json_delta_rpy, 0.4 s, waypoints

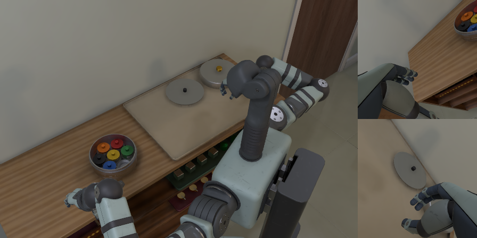R 333 -462 106, 0 1 -100, 97 -25 0, 26, tips 12 20 104, 20 59 106, 5 59 105, -8 34 55. L 421 349 241, -1 0 -100, -100 6 1, 81, tips 13 10 103, 18 -89 104, 3 -89 105, -11 -90 102. Base. Camera -144 723 1310, 36 -58 -73, -85 -53 0

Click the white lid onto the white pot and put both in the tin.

{"right": {"position": {"x": -85.6, "y": -137.4, "z": -17.3}, "rotation": {"roll": -0.2, "pitch": 0.2, "yaw": -26.1}, "grip": 0.33, "thumb": {"thumb_x": 0.1, "thumb_y": -0.1, "thumb_z": 0.0}, "index": {"index_x": 0.0, "index_y": 0.1, "index_z": 0.0}, "middle": {"middle_x": 0.0, "middle_y": 0.1, "middle_z": 0.0}, "ring": {"ring_x": 0.0, "ring_y": -0.1, "ring_z": -0.2}}, "left": {"position": {"x": -0.2, "y": -0.2, "z": 0.1}}}
